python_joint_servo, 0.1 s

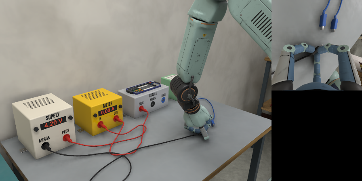R joints 1 36 124 114 -35 38, 360 -139 6, -5 -53 -85, -91 -32 25, 10, tips 0 -15 132, 10 5 130, -10 7 132. Torso joints 276. Base. Camera -104 636 514, 69 -62 -36, -67 -74 0
arm.servo_j([0.017, 0.622, 2.157, 1.994, -0.612, 0.667])
arm.gripper.move(0.010)
arm.move_thumb(0.000, -0.015, 0.132)
arm.move_index(0.010, 0.005, 0.130)
arm.move_middle(-0.010, 0.007, 0.132)
torso.move(0.276)
base.move(0.000, 0.000, 0.000)

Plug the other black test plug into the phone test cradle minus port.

arm.servo_j([0.017, 0.601, 2.164, 2.010, -0.622, 0.643])
arm.gripper.move(0.000)
arm.move_thumb(0.000, -0.012, 0.130)
arm.move_index(0.010, 0.005, 0.131)
arm.move_middle(-0.006, 0.002, 0.128)
